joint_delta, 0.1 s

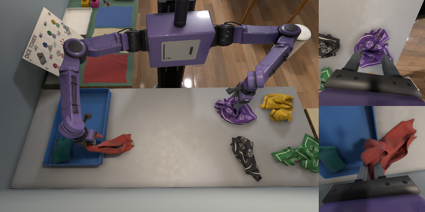R joints 133 61 33 78 -42 -86 34, 551 -491 909, 9 0 -100, 8 100 0, 16. L joints 129 76 58 128 66 109 -83, 391 287 932, 0 0 -100, -99 12 0, 61. Torso joints 675. Base. Camera 766 -151 1757, -42 2 -91, 8 100 -1

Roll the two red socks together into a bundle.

R423489531393511519406497 L500500500500500500499500
